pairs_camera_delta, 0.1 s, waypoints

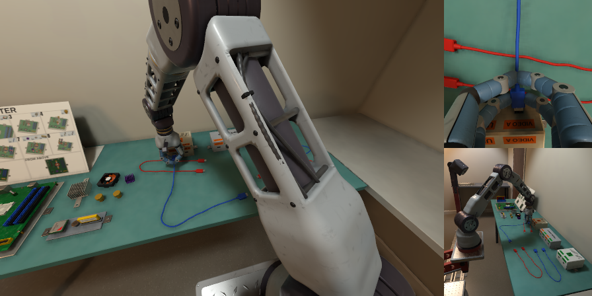R -215 52 676, 1 76 65, -98 14 -15, 0, tips 19 -5 143, 18 4 142, -18 14 145, -18 -15 146. Base. Head -13 40. Camera 514, 0 -77 -64

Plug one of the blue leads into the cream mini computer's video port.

position x=-2 y=-6 z=+7 rotation rx=+0.0 ry=+0.0 rz=+0.0 thumb thumb_x=+0 thumb_y=+26 thumb_z=-18 index index_x=+0 index_y=-36 index_z=-29 middle middle_x=+0 middle_y=-47 middle_z=-35 ring ring_x=+0 ring_y=+49 ring_z=-36 | base forward=+0 left=+0 turn_left=+0.0 | head pan=+0.8 tilt=-0.4
